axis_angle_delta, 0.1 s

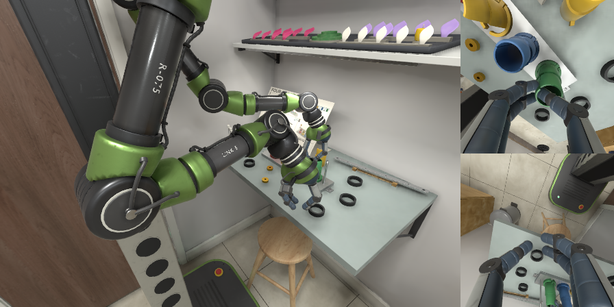R 271 -271 1037, 10 -3 -99, -46 89 -7, 13, tips 0 -16 146, 12 14 147, -12 14 147. L 556 -80 968, -17 -3 -99, 65 -75 -9, 0, tips 0 7 144, 12 -6 146, -12 -6 146. Base. Camera -102 -568 1484, 42 74 -52, 84 -53 -8

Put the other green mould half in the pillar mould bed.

right position: 0.0 0.0 0.0; gripper: 1.3; thumb: 0.0 0.0 0.0; index: 0.0 0.0 0.0; middle: 0.0 0.0 0.0
left position: -0.1 0.0 -0.5; rotation: -0.42 0.45 -0.79 0.2; thumb: 0.0 -1.0 -0.5; index: 0.0 0.8 -0.3; middle: 0.0 1.0 -0.5
base: 0.0 0.0 0.0
